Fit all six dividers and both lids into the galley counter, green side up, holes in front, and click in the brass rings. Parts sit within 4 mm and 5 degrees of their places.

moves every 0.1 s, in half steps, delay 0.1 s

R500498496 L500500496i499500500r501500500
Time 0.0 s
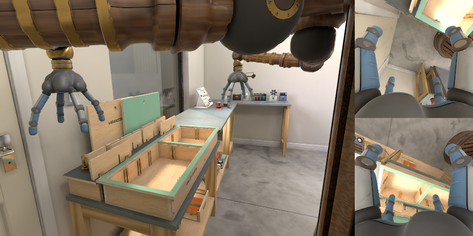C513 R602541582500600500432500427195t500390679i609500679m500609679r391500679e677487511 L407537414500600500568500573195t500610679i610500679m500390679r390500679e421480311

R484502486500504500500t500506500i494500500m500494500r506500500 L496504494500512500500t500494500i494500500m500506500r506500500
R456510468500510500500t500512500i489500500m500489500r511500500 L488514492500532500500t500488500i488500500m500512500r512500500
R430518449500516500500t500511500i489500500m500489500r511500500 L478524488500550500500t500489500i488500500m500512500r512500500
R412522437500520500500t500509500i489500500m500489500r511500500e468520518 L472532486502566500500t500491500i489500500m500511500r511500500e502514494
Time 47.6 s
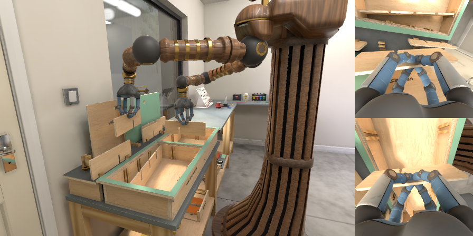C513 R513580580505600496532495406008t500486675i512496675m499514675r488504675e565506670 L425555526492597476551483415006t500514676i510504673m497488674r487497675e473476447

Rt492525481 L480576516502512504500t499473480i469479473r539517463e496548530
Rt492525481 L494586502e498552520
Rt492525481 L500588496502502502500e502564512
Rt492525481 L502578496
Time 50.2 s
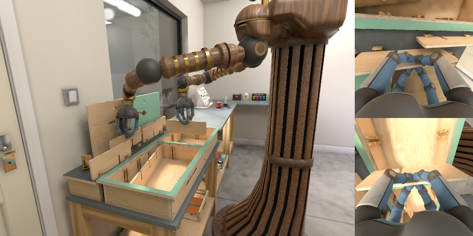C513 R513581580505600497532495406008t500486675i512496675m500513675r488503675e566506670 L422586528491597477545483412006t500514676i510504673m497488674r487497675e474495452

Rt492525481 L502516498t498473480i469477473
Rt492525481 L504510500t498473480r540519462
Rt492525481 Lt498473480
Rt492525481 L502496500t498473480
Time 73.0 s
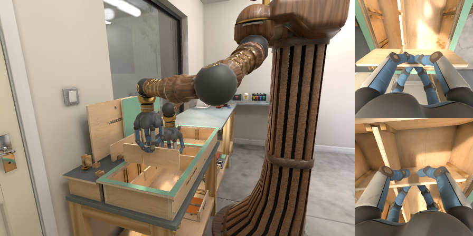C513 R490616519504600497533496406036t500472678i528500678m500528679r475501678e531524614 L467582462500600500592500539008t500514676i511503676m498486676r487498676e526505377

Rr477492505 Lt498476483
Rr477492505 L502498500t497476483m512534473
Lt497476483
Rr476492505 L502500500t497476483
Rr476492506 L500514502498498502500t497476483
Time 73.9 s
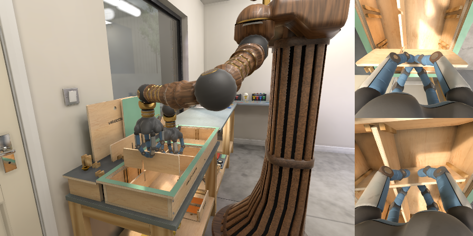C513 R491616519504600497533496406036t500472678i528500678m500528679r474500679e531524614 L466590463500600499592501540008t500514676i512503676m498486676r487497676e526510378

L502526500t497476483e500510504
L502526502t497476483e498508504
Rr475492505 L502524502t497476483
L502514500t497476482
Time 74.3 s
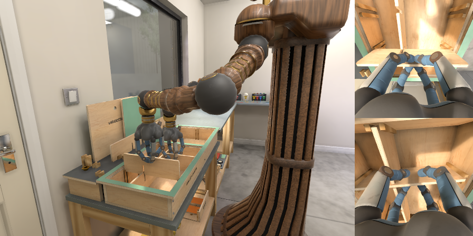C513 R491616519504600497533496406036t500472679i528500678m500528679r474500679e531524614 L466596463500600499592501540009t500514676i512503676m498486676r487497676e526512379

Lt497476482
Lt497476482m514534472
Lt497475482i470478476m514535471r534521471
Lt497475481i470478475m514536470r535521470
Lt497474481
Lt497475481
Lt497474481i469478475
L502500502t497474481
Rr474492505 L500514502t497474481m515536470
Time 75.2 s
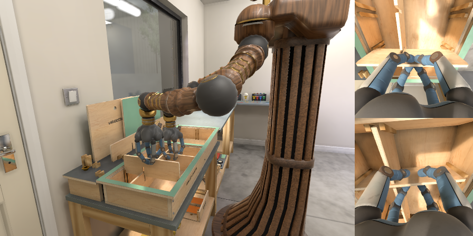C513 R491616519504600497533496406036t500472679i528500678m500528679r473500679e531524614 L466596462500600500592501540008t500514676i512503676m498486676r487497676e527513379

L500532500t496475481
L502546500500500502500t496475481i470478475
Rr474492506 L502554500t496475481
L502552500t496474481i469478475e502522510
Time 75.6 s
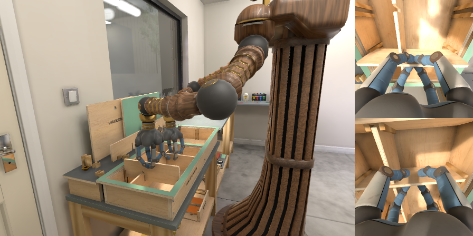C513 R491616519504600497533496406036t500472679i528500678m500528679r473500679e531524614 L466605462499600500591501540008t500514676i512503676m498486676r487497676e528518381

L500546500t496474480i469478474m515537469r536522469e500518510
L502538500t496474480e500514508
L502530500t497478485i473482480m511533475r531518476e502514506
Rr476492505 L502516500t499491495i489496494m504513493r512504493
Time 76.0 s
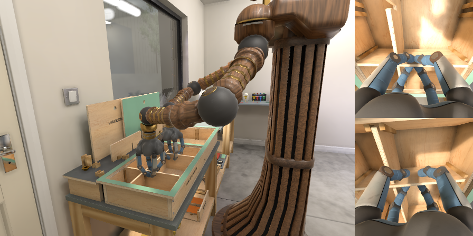C513 R491616519504600497534496406036t500472679i528500678m500528679r472500680e531524614 L466615462499600499591501540008t500514676i512503676m498486676r487497676e528522382

Lt500501500i501500500m500499500r499500500
Lt500501500
Lt500502500i502499500m501499500r499501500
Li502499500m501499500r499501500
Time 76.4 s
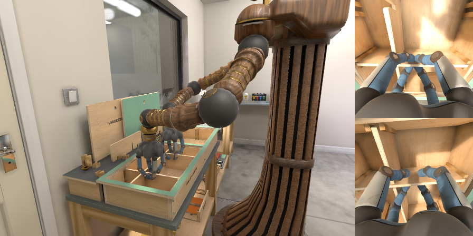C513 R491616519504600497534496406036t500472679i528500678m500528679r472500680e531524614 L466616463499600500591501540013t500517677i513504676m497484677r484496677e529522382

Lt500505500i507498500m501494500r494501500
Rr477492504 Lt500509501i512497502m502490501r490503501
Lt500511501i514496502m503490501r490503501
Lt500506502i508498503m502494502r494502502
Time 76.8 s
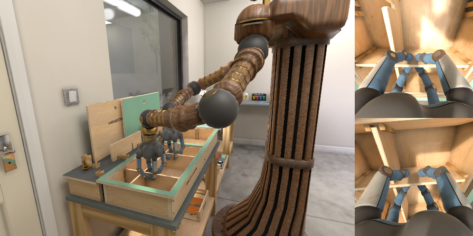C513 R491616519504600497534496406036t500472679i528500678m500528679r472500679e531524614 L466616462499600499591501540023t500522677i519502676m498479677r480498677e529522382

Lt500501501i505498502
Li504498503m501497502
Li504498502m501497501
Li505497502m501497501
hold
R488496504 L498494504m502496501
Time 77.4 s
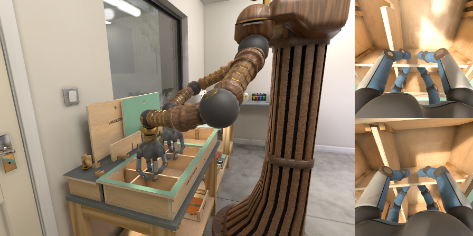C513 R491616519504600497534496406036t500472679i528500678m500528679r473500679e531524614 L467616462499600500592501540033t500527679i525501679m499474679r474500679e529522382

R488470504 L498466504
R488436508r477492505 L496432504t500498500i501498501m501500500r502500500
R498408524502510498500e490456526 L488406518500512500500t500497499i494500498m500506498r505500498e468452498
R516402542502516498500r491495502e500456546 L478398540500526500500t500486493i476501488m499523488r521500489e444442512
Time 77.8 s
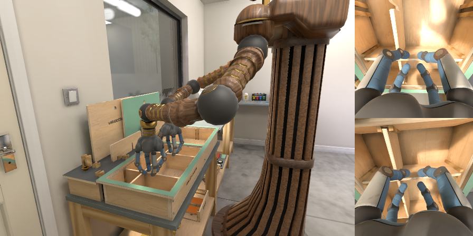C513 R489605521504600497531496405036t500472679i528500678m500528679r453494683e530519617 L465604464498600500593501537032t500525678i527499679m501473679r475500679e526516381

R531422572500524500500r512504498e519472574 L462416568500544500500t500499500i497501499m500502499r501500499e418446539
R543456598500532498500r520507496e541490592 L447444590500560498500t500490495i485501492m500514492r515500492
R549478612502538498500r519506495 L437462604498568498500t500507504i510500506m500490506r490500506
R549484614502538498500r511503497 L433470604500570500500t500498499i496500498m500503499r503500499
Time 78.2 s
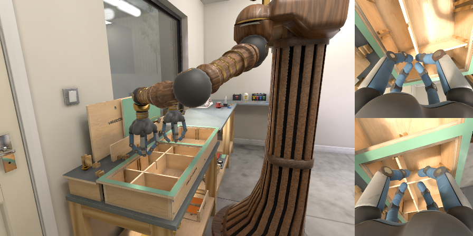C513 R497593540503600497509497400036t500472679i528500678m500528679r468499680e538515637 L453590481500600500600500497012t500517675i513500673m500486673r487500673e506505392

R549486612502538498500e573506595 L435474602500570500500t500507504i511500505m500490506r489500506
R551486612502538498500e577500589 L435472602500570502500i507500503
R551488612504538498500e583500587 L435472602502572502500
R549488612504538500500e589502581 L435472602502570502500
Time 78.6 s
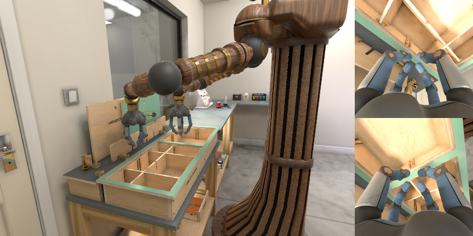C513 R506590564502600497480497402036t500472678i528500678m500528679r472500679e556516658 L438585503500600500584500446027t500523678i523500678m500477679r477500678e489499413

R549486614502538500500e595498577 L435472602500570502500
R551486614502540498500e599494571 L437474600500568502500
R549488614502540498500e604494563 L449484582502556502500
R549488612502538498500e606490557 L466498558502540502500
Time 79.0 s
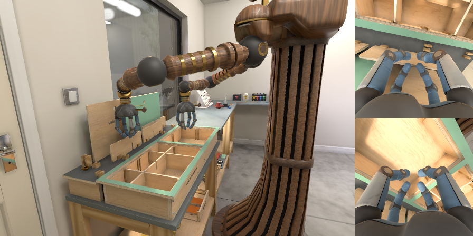C513 R516588589501600497452498412036t500472678i528500678m500528679r472500679e578516674 L424580524501600500548500412028t500524679i523500679m500476679r476500679e478494435

R549488610502536498500 L482502530500522502500
R549486608504538500500
R547486610504538500500
R547486610502538498500
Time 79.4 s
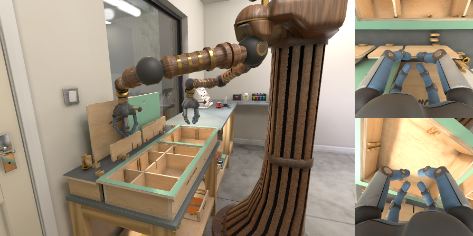C513 R526585614500600498430499429036t500472678i528500678m500528679r472500679e604514684 L422580528500600500539500408028t500524679i523500679m500476679r476500679e476494440

R547488610502538498500e606482523
R547488610504538500500
R545488606504536500500
R541488598502534500500
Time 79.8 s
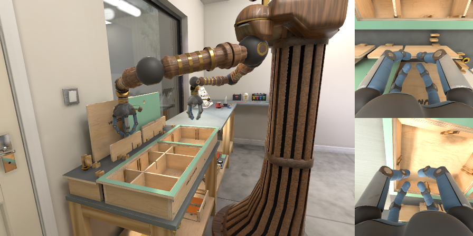C513 R536583638500600499412500452036t500472678i528500678m500528679r472500679e628511688 L422580528500600500540500408028t500524679i523500679m500476679r476500679e476494440

R526492562502522500500
R510496520
hold
hold
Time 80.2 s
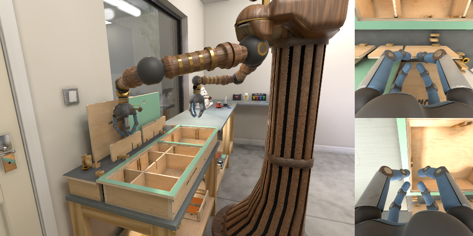C513 R539582647500600500408500461035t500472678i528500678m500528679r472500679e635510688 L422580528500600500540500408028t500524679i523500679m500476679r476500679e476494440

hold
hold
hold
hold
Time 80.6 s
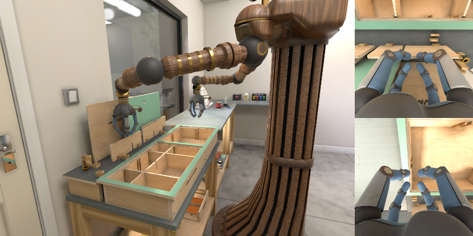C513 R539582646500600500408500461035t500472678i528500678m500528679r472500679e635510688 L422580528500600500540500408028t500524679i523500679m500476679r476500679e476494440

R500498496
R500500494 L502500496
hold
L502498496
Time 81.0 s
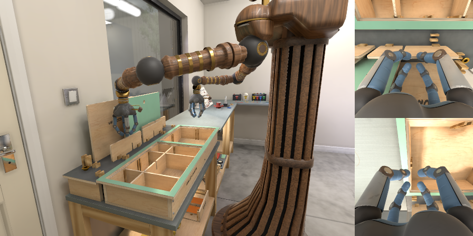C513 R539582646500600500408500461035t500472678i528500678m500528679r472500679e635510688 L422580528500600500540500408028t500524679i523500679m500476679r476500679e476494439

hold
hold
L500518496
L498536494
R500498498 L500544494
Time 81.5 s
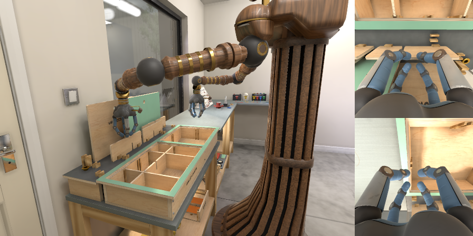C513 R539582646500600500408500461035t500472678i528500678m500528679r472500679e635510688 L422584527500600500540500408028t500524679i523500679m500476679r476500679e477497440

L502536496e502516508
L502522498
hold
hold
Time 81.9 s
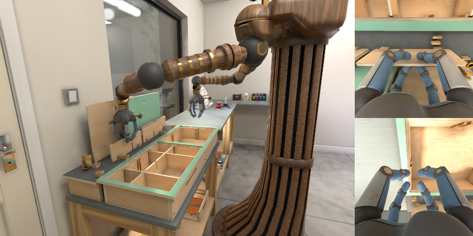C513 R539582646500600500408500461035t500472678i528500678m500528679r472500679e635510688 L422590527500600500540500408028t500524679i523500679m500476679r476500679e477499440

Lt500497500i498500500m500503500r503500500
L502498498502500500500t500495500i496500500m500505500r505500500
Lt500495500i495500500m500505500
Lt500495500i495500500m500505500r505500500
Lt500497498i495500497m500506497r506500497
